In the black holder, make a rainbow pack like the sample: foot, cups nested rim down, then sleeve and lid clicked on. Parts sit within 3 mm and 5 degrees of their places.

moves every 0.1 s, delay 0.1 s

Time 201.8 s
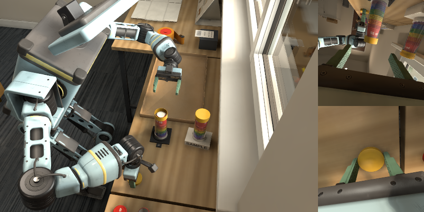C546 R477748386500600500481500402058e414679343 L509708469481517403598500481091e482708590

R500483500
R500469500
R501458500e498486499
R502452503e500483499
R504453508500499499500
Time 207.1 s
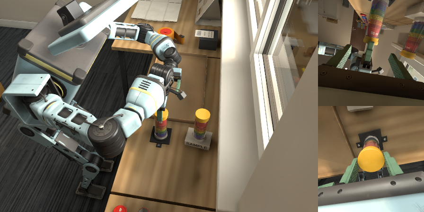C546 R504711440501600500481500402058e461663376 L508708469481517403598500481091e482708590

R499501499
R500499499
R500497500
hold
hold
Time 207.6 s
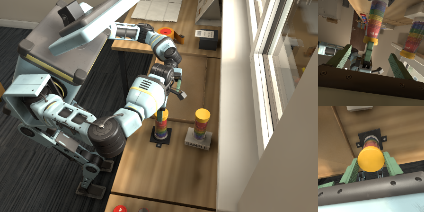C546 R504710440501600500481500402058e461663376 L509708469481517403598500481091e482708590

hold
R500501500
R500503500500500500520
hold
hold
hold
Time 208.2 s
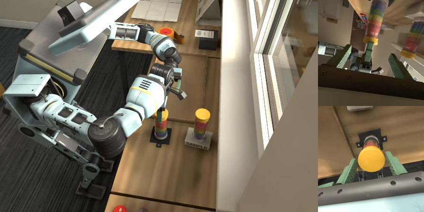C546 R504711440501600500481500402078e461663376 L509708469481517403598500481091e482708590

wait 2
R500499500
R500492500
R501484497
R505474488
R509469477
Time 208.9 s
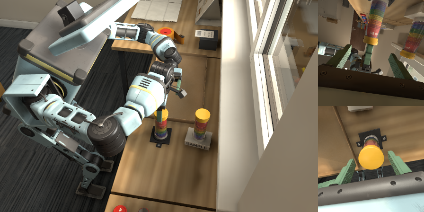C546 R504706439501600500481500402078e460660375 L509708469481517403598500481091e482708590

R513470464
R515476457e486490486
R513482462
R509489474
R505495488
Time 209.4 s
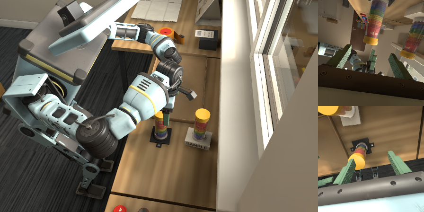C546 R510694422500600500481500402078e455656370 L509708469481517403598500481091e482708590

hold
hold
R500500500
hold
hold
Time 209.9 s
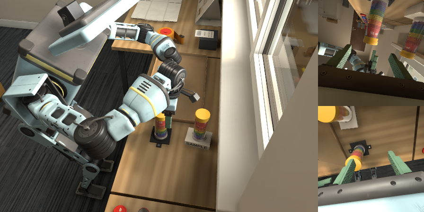C546 R511692419500600500481500402078e455656369 L509708469481517403598500481091e482708590

hold
hold
hold
hold
hold
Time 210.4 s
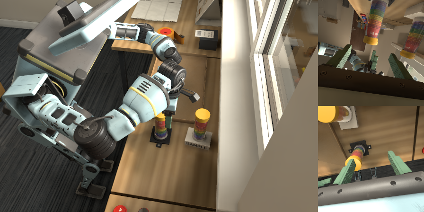C546 R511692419500600500481500402078e455656369 L509708469481517403598500481091e482708590

done
